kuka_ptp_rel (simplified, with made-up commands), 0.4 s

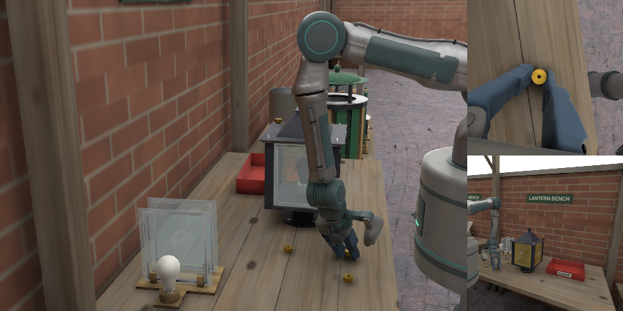R joints -14 68 122 -64 26 4, 326 -26 18, -24 -47 -85, -96 27 12, 23. Torso joints 301. Base. Camera 166 1273 684, 35 -89 -29, -93 -36 -1

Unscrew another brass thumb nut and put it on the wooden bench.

PTP_REL {A1 0.02, A2 0.02, A3 -0.03, A4 0.12, A5 0.04, A6 -0.13}
GRIP(33.7)
